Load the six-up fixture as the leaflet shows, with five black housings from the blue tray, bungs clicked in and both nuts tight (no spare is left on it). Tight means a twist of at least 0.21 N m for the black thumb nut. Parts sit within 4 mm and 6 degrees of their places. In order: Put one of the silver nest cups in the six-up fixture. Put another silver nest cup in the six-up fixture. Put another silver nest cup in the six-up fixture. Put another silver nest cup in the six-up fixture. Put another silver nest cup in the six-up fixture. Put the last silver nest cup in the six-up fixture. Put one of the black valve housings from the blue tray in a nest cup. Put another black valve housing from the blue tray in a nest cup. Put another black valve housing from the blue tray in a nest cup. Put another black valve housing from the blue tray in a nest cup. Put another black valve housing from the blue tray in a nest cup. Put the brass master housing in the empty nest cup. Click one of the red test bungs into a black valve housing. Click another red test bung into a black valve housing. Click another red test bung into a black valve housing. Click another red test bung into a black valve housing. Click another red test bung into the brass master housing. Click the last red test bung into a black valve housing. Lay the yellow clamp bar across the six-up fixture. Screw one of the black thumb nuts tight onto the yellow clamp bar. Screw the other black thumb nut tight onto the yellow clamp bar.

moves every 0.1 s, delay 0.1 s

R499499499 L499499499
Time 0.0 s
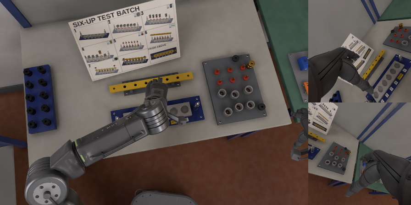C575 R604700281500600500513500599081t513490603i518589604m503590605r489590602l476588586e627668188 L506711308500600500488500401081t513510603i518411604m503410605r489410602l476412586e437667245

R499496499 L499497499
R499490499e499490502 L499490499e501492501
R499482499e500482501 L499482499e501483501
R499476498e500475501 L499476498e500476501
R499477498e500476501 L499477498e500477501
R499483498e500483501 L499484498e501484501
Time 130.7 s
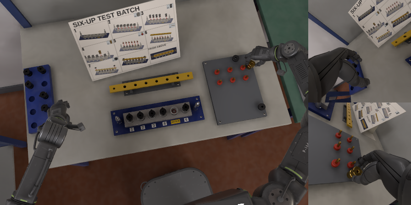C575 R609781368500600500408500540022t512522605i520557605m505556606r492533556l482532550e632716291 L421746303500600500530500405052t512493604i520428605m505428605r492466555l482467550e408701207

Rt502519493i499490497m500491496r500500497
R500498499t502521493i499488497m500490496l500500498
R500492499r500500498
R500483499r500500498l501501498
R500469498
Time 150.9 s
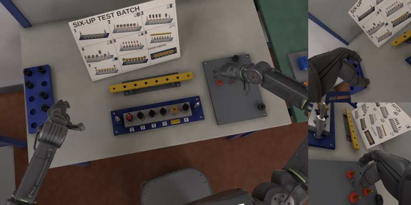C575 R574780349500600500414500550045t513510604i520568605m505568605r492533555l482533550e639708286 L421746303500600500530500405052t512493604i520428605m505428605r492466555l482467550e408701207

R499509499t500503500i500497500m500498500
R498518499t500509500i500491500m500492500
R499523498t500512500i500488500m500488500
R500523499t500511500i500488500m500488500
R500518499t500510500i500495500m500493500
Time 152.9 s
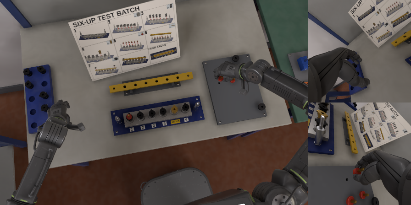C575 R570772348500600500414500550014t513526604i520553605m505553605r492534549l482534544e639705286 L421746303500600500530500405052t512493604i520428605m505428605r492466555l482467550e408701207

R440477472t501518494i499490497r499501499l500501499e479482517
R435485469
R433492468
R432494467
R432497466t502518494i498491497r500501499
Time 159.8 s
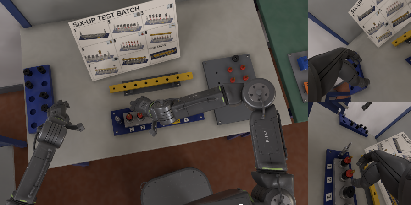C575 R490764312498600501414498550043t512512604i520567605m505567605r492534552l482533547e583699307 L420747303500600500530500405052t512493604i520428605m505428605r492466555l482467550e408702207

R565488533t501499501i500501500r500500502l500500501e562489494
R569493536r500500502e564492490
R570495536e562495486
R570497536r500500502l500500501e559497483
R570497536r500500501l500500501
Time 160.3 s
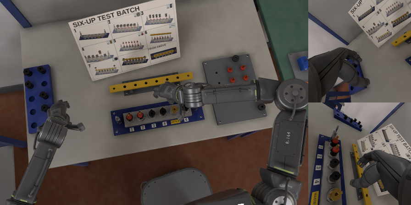C575 R513761324498600501414498550045t513510605i520568605m506568606r492534555l482533548e603696305 L421747303500600500530500405052t512493604i520428605m505428605r492466555l482467550e408701207

R571498536l500500501
R571499537l500500501
R571500536
R570501536499500499500
R570501536l501500501e531510480
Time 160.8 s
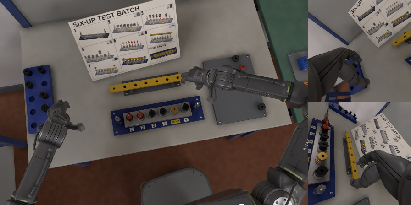C575 R540761339498600501414498550045t513511605i520568605m506568606r492534555l482533549e624697296 L421746303500600500530500405052t512493604i520428605m505428605r492466555l482467550e408701207

R570502536e526511482
R570503536e521509484
R569505536
R568509535
R567515535
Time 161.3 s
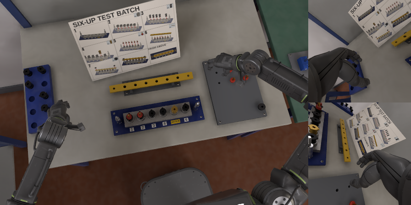C575 R570763355499600500414499550045t513511605i520568605m506568606r492534555l482533550e636702288 L421746303500600500530500405052t512493604i520428605m505428605r492466555l482467550e408702207

R559526530
R544537522
R527542513
R514540506
R506531502
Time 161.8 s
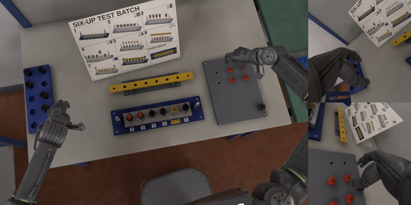C575 R586774363498600499413499550045t513511605i520568605m506568606r492534556l482533550e636709288 L421746303500600500530500405052t512493604i520428605m505428605r492466555l482467550e408702207

R502518500
Re496500503
hold
hold
R500500499500500499500
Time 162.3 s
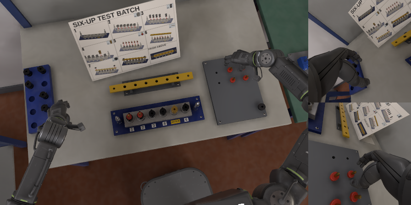C575 R587780364499600500414499550045t513511605i520568605m506568606r492534556l482533550e635712289 L421746303500600500530500405052t512493604i520428605m505428605r492466555l482467550e408701207

hold
hold
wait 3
R499499498
hold
hold
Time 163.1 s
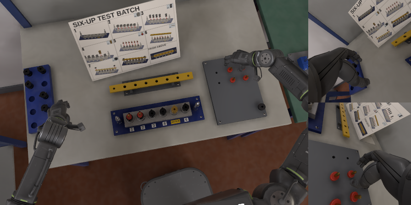C575 R587780364500600500414500550045t513511605i520568605m506568606r492534556l482533550e635711289 L421746303500600500530500405052t512493604i520428605m505428605r492466555l482467550e408701207

hold
R499508500t500502500i500497500m500497500
R498517501t500508500i500492500m500491500
R498523501t500512500i500488500m500487500
R499522500t500512500i500487500m500487500
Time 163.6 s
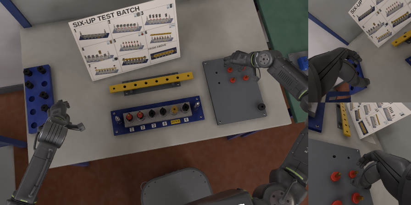C575 R586783364500600500414500550036t513514605i520563606m506562606r492534556l482533550e634712290 L421746303500600500530500405052t512493604i520428605m505428605r492466555l482467550e408701207

R499517499t500510500i500494500m500494500
R500512499t500505500i500495500m500496500
Rt500500499m500498499
Rt500508497i499494498m499494497r500500499l500500499
Rt500510497m499494497r500500498l500500498
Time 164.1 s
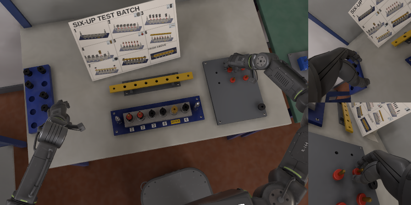C575 R586789364500600500414500550018t513523605i520553606m506553606r492534555l482533550e632716291 L421746303500600500530500405052t512493604i520428605m505428605r492466555l482467550e408701207

Rt501512497i499494498m500493498
Rt501513497r500500497l500500498
R500499499t501514496i499494499m500493498l500500498
R500493499t501515495i499493498m499492497r500500498
R500485499t501516495r500501498l500501498
R500473499t501517494i498492497m500491496
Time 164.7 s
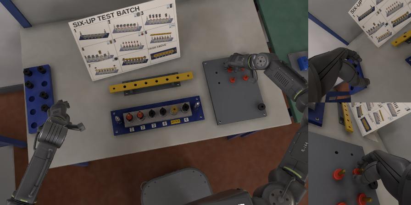C575 R586789364500600500414500550015t513525604i520552605m505552605r492534552l482533547e632715291 L421747303500600500530500405052t512493604i520428605m505428605r492466555l482467550e408701207

R499462498t501518494m500490496r500501498l500501498
R494452494t501519494i498491497r500500498e509476495
R486447489r500500498l500501498
R471453481t501518494r500501498
R457463473t501517494i499492497m500491496
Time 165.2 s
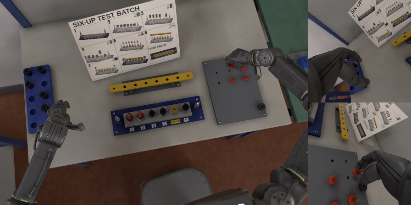C575 R585775363500600500414500550015t513525604i520552605m505552605r492534549l482535544e635709289 L421746303500600500530500405052t512493604i520428605m505428605r492466555l482467550e408701207

R447475467t501515495i499493498m500491497l500500499
R441483464m500492497r499501499
R439490462t501514496i499494498e488485509
R438493461t500513496e482483513
R438496461t500512496i499494498m499493497
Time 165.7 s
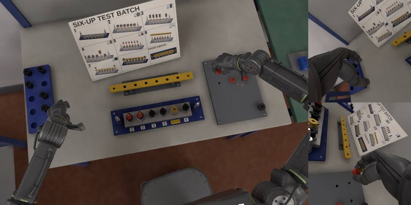C575 R565765352500600500414500550015t513525604i520552605m506552606r491536547l482535543e635702289 L421746303500600500530500405052t512493604i520428605m505428605r492466555l482467550e408701207

R438497461t500512497
R438498461i499495499
R438499461t501515496i499494498m500492497
R438500461
R438501461t501514496e457493521
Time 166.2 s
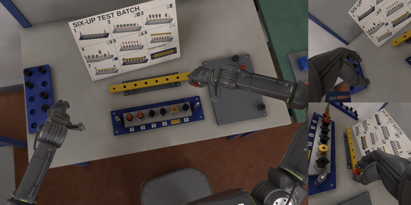C575 R540764337500600500414500550015t513524604i520552605m505552605r491536547l481535543e625697296 L421747303500600500530500405052t512493604i520428605m505428605r492466555l482467550e408702207

R438502461t501513496
R438502461t501512497m500493497
R439503461i499495499
R441504462t501511497
R446506466e448508512
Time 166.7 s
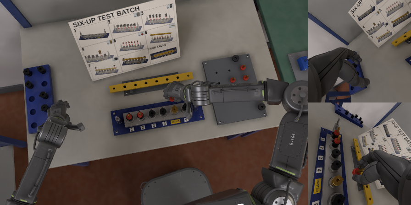C575 R516765323501600500414501550015t513524605i520552605m506552606r491536547l481535543e607696304 L421747303500600500530500405052t512493604i520428605m505428605r492466555l482467550e408701207

R454508471t500511497e451507508
R468513479t500510498i499496499m499494498e463509505
R481515487t500509498e477512503
R492512493t500508498i499497499m499495498
hold
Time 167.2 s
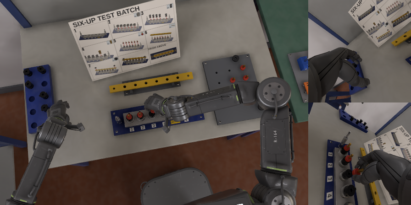C575 R498769312500600500414500550016t513524605i520552606m505552606r491536547l481535543e590699307 L420747303500600500530500405052t512493604i520428605m505428605r492466555l482467550e408701207

Rt500506498i500498499m500496498r500500501l501500501
hold
Rt500508498i500497499r500499501
Rt500512497i499495499m500494498
Rt501518495i498493498m500491497
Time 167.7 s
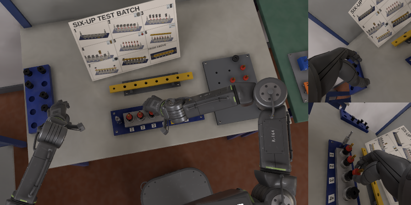C575 R498770312500600500414500550016t513523604i520552605m505552605r491536548l482535544e589700307 L421747303500600500530500405052t512493604i520428605m505428605r492466555l482467550e408701207

Rt501518494i498492497m500491496r500501499
R502500500t501517495l500500499
Rt501514496i499494498m499492497
R502500500t501513496r500500499
Rt500512496
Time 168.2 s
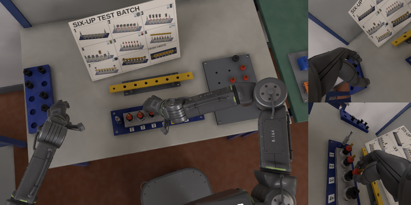C575 R498771312500600500414500550015t513524604i520552605m505552605r491536548l482535543e589700307 L421747303500600500530500405052t512493604i520428605m505428605r492466555l482467550e408701207

Rt500512497i499495499m500493497
R502499499t500511497
Rt500512497
Rt500511497
R501500499501500500500t500510497i500496498m500494497
